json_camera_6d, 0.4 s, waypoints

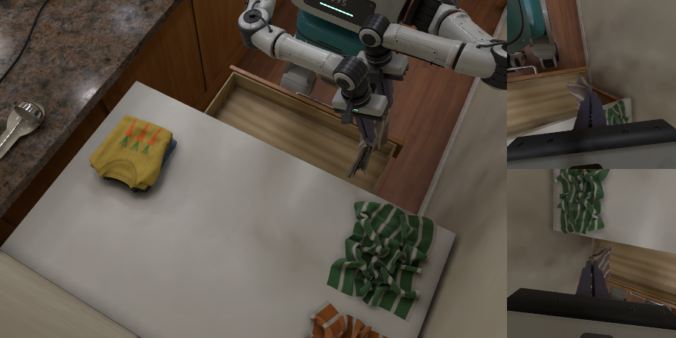R 317 -89 1257, 36 51 78, -81 -24 54, 4. L 381 -192 1306, 34 55 76, 81 24 -54, 3. Base. Camera 2121, 0 -44 -90
{"right": {"position": [0.317, -0.089, 1.257], "rotation": [-0.463, 0.825, -0.324, -0.808, -0.243, 0.536], "gripper": 0.004}, "left": {"position": [0.381, -0.192, 1.306], "rotation": [0.478, -0.798, 0.368, 0.809, 0.237, -0.538], "gripper": 0.003}, "base": [0.000, 0.000, 0.000]}

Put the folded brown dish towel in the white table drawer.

{"right": {"position": [0.308, -0.045, 1.358], "rotation": [-0.463, 0.823, -0.329, -0.806, -0.237, 0.542], "gripper": 0.000}, "left": {"position": [0.372, -0.148, 1.409], "rotation": [0.483, -0.795, 0.368, 0.806, 0.240, -0.541], "gripper": 0.000}, "base": [0.000, 0.000, 0.000]}
